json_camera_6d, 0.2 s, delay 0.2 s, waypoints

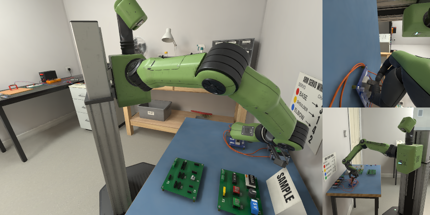R 324 124 627, 33 28 90, -90 -19 39, 2, tips 17 34 106, 18 57 108, 7 45 62, -10 43 56. Base. Camera 405, -5 -93 -38
{"arm": {"position": [0.324, 0.124, 0.627], "rotation": [-0.280, 0.942, -0.186, -0.900, -0.190, 0.393], "gripper": 0.002, "thumb": [0.017, 0.034, 0.106], "index": [0.018, 0.057, 0.108], "middle": [0.007, 0.045, 0.062], "ring": [-0.010, 0.043, 0.056]}, "base": [0.000, 0.000, 0.000]}

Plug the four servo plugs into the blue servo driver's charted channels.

{"arm": {"position": [0.324, 0.125, 0.628], "rotation": [-0.281, 0.942, -0.184, -0.900, -0.192, 0.391], "gripper": 0.000, "thumb": [0.018, 0.039, 0.104], "index": [0.019, 0.052, 0.105], "middle": [0.007, 0.044, 0.063], "ring": [-0.010, 0.043, 0.056]}, "base": [0.000, 0.000, 0.001]}
